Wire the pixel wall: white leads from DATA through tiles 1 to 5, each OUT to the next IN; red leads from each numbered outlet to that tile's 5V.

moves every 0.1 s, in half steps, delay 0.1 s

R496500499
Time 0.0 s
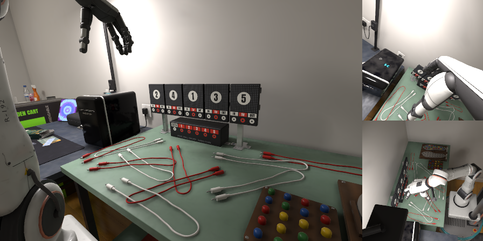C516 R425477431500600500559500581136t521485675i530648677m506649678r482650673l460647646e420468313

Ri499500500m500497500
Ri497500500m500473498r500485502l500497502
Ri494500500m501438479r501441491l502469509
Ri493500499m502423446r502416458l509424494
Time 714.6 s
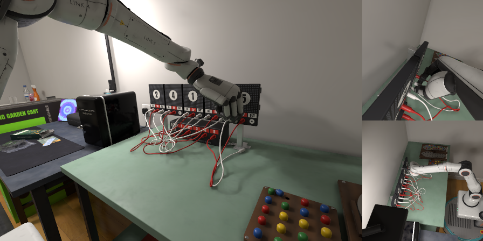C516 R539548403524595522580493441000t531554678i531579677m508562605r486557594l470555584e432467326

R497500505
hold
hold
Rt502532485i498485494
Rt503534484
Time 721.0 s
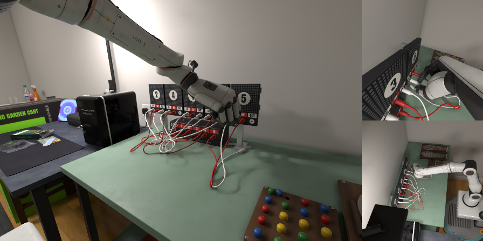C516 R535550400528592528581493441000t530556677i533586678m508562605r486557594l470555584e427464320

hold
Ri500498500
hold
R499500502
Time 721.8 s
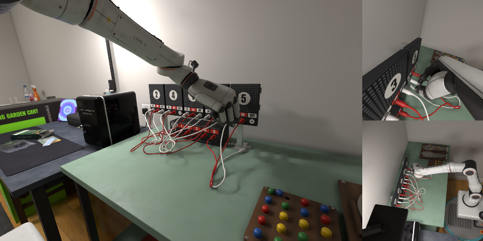C516 R535550400528592528581493441000t528556677i530581679m508562605r486557594l470555584e427464320

hold
Rt500502499
Rt501502499
Ri500500501
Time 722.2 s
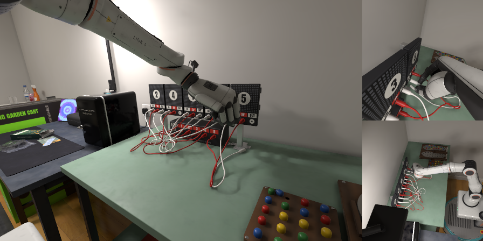C516 R535550400528592528581493441000t529557677i530580678m508562605r486557594l470555584e427464320

hold
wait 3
Ri500500499
hold
hold
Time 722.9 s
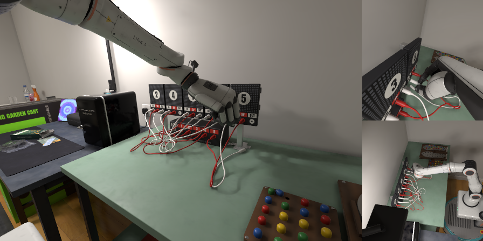C516 R535550400528592528581493441000t529557676i530581678m508562605r486557594l470555584e427464320

R499500502
R499498502
hold
hold
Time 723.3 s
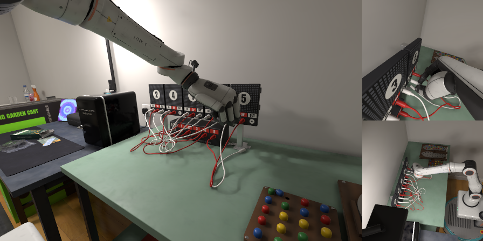C516 R536550400528592528581493441000t529557676i530581678m508562605r486557594l470555584e427464320

Ri499499501
hold
hold
Rt501506498
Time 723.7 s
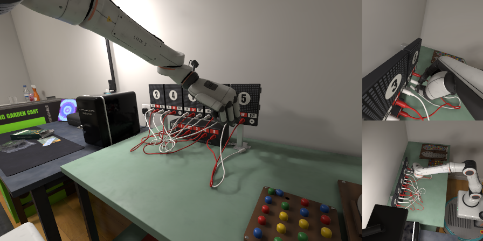C516 R536549400528592528581493441000t529557676i529581679m508562605r486557594l470555584e427464320

Ri501500499
Rt502508497
Rt503508497i502502499
Rt503509496i501500498
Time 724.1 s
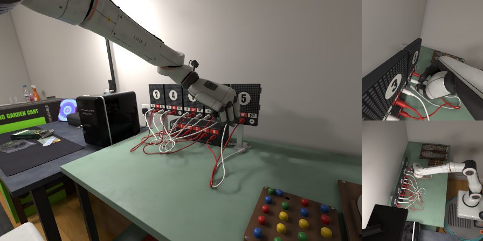C516 R536549400528592528581493441000t530562675i530582678m508562605r486557594l470555584e427464320

Ri500497498
R498498499i498494498
Rt501502499i498491499
hold
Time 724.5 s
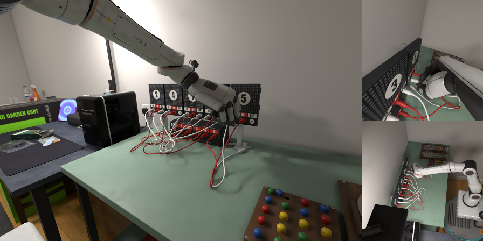C516 R536550400528592528581493441000t531566673i531583677m508562605r486557594l470555584e427464320

R497500500
hold
hold
Rt503489504i501504500
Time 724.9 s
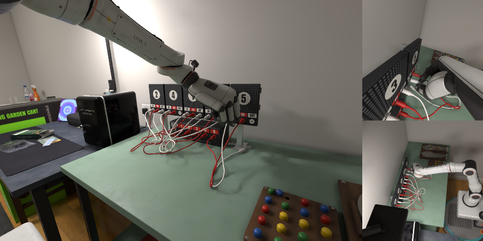C516 R536549400528592528581493441000t531563674i529580678m508562605r486557594l470555584e427464320

Rt505484505i501508500
Rt507480505i502509500
Rt501497500i501504500
Rt496506498i499497500
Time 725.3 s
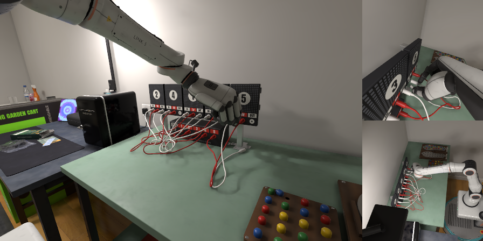C516 R536549400528592528581493441005t536548678i531587678m508562605r486557594l470555584e427464320

Rt493511497i499495500
Rt495506499i499495500
Rt498502500
hold
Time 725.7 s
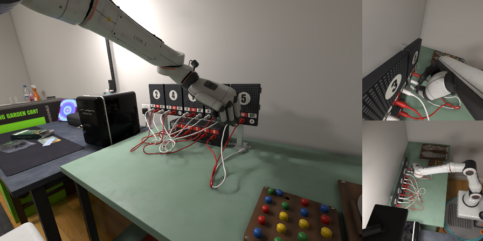C516 R536549400528592528581493441000t530556676i530583678m508562605r486557594l470555584e427464320

Rt500499501
Ri500498499
hold
hold
R497498500i500499500
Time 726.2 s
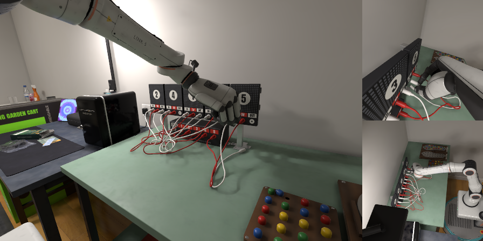C516 R536549400528592528581493441000t530555677i530582678m508562605r486557594l470555584e427464320

hold
R496498499i500500501
Ri500501501
hold
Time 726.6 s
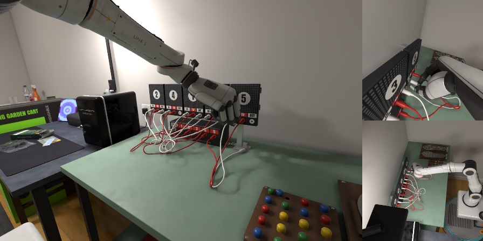C516 R536549400528592528581493441000t530555677i530582678m508562605r486557594l470555584e427464320

hold
hold
Rt500506498i500498499
hold
Ri500497499
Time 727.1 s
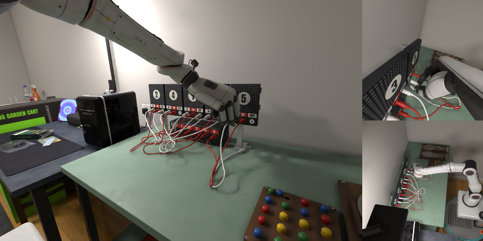C516 R535549400528592528581493441000t530556677i530583679m508562605r486557594l470555584e427464320

Rt501505498i500496499
Rt501507497i500494499
Rt501508496i499493498
Rt501509496i499492498
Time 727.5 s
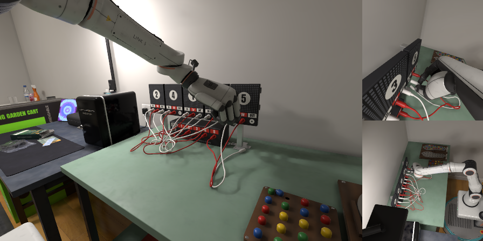C516 R535549400528592528581493441000t530559676i530582679m508562605r486557594l470555584e427464320

Rt500510496i499491497
Rt501510497i499490497
hold
hold
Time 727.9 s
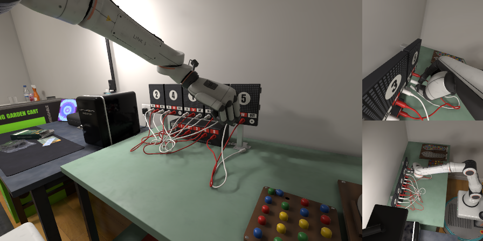C516 R535549400528592528581493441000t531560675i530582679m508562605r486557594l470555584e427464320

R497498500
R499496502
R498496503
R498498503
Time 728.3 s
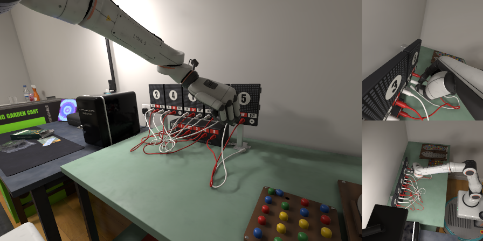C516 R536548400528592528581493441000t530560675i529582679m508562605r486557594l470555584e427464320

R499498504
R501500506
R501500508t500500501i501498499
R501500508i502497498
